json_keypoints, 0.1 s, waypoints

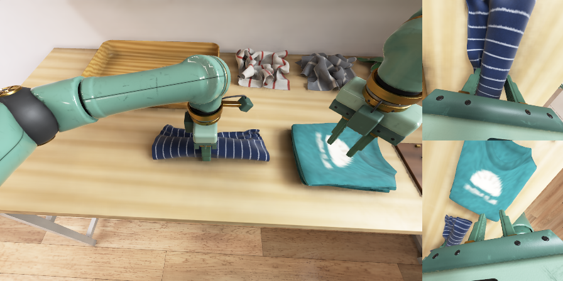R 439 -246 901, -1 -1 -100, -71 -71 1, 30. L 485 29 801, -1 0 -100, -100 -4 1, 50. Base. Head 3 54. Camera 195 3 1237, 58 3 -81, 5 -100 0
{"right": {"points": [440.3, -244.9, 1021.5, 456.6, -227.9, 901.2, 421.3, -263.1, 901.8]}, "left": {"points": [485.8, 29.6, 920.8, 450.2, 28.0, 801.1, 519.9, 30.8, 800.6]}, "base": [0.0, 0.0, 0.000], "head": [0.050, 0.950]}

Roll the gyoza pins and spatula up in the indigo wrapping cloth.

{"right": {"points": [440.3, -244.9, 1021.5, 456.5, -227.9, 901.2, 421.2, -263.2, 901.8]}, "left": {"points": [486.0, 30.4, 923.1, 451.4, 28.9, 803.3, 519.4, 31.5, 803.0]}, "base": [0.2, 0.2, 0.000], "head": [0.053, 0.949]}
